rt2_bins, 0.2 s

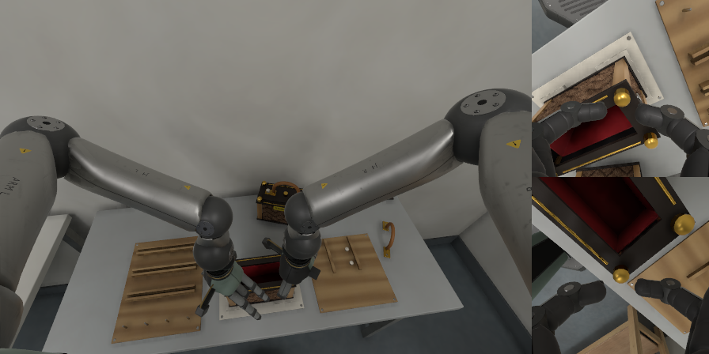R 371 -42 148, 0 0 -100, 89 -45 0, 25, tips 0 -22 129, 23 96 135, 0 21 130, -23 97 134. L 332 127 148, 0 0 -100, 37 93 0, 25, tips 0 23 129, 23 -102 129, 0 -20 130, -23 -102 129. Base. Camera 134 8 830, 66 6 -75, 9 -100 0

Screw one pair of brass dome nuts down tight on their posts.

0 128 128 128 128 128 140 205 128 128 128 128 128 128 128 128 128 128 128 128 128 128 128 128 128 128 205 128 128 128 128 128 128 128 128 128 128 128 128 128 128 128
